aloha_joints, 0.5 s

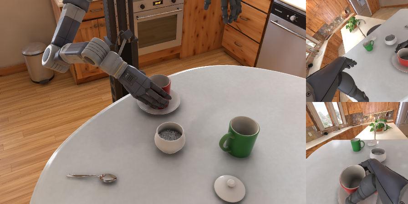R joints 47 48 -56 89 70 -65 29, 569 -113 69, -6 71 -70, 100 9 0, 96, tips 15 -10 124, 21 100 126, 4 104 125, -12 105 122, -27 100 105. L joints 34 105 -61 91 74 -99 55, 524 121 274, 0 0 -100, -100 0 0, 96, tips 15 12 123, 21 -106 124, 4 -106 125, -13 -107 122, -28 -104 102. Torso joints 780. Camera 1229 -448 640, -69 33 -64, 44 90 -1
[0.592, 1.828, -1.057, 1.592, 1.286, -1.728, 0.951, 1.00, 0.015, 0.012, 0.123, 0.021, -0.106, 0.124, 0.004, -0.106, 0.125, -0.013, -0.107, 0.122, -0.028, -0.104, 0.102, 0.813, 0.840, -0.980, 1.554, 1.215, -1.126, 0.509, 1.00, 0.015, -0.010, 0.124, 0.021, 0.100, 0.126, 0.004, 0.104, 0.125, -0.012, 0.105, 0.122, -0.027, 0.100, 0.105, 0.780]

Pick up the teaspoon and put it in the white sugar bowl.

[0.591, 1.829, -1.056, 1.590, 1.287, -1.729, 0.950, 1.00, 0.015, 0.012, 0.123, 0.021, -0.106, 0.124, 0.004, -0.106, 0.125, -0.013, -0.107, 0.122, -0.028, -0.104, 0.102, 0.822, 0.952, -0.926, 1.558, 1.291, -1.202, 0.554, 1.00, 0.015, -0.011, 0.123, 0.021, 0.104, 0.124, 0.004, 0.105, 0.125, -0.012, 0.105, 0.122, -0.028, 0.103, 0.103, 0.779]
